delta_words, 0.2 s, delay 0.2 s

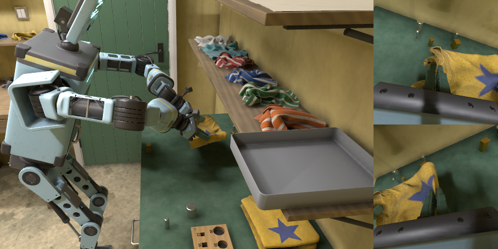R 86 660 1128, 77 61 21, 12 18 -98, 7. L 69 664 1306, 79 62 2, 11 -10 -99, 4. Base. Camera 1600, 0 47 88, 100 0 0

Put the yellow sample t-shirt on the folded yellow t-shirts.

R right 0 open 1 L right 0 close 3 B500468501
